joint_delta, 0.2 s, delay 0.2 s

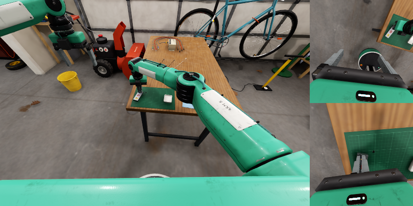R joints 83 -13 -97 31 91 -81 44, 731 102 27, 0 -1 -100, 0 -100 1, 4. L joints 119 51 -104 91 108 -98 39, 609 333 314, 0 0 -100, 0 -100 0, 110. Torso joints 537. Camera 134 1 573, 66 -1 -75, -1 -100 0

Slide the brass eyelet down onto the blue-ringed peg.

R500500500500500501500517
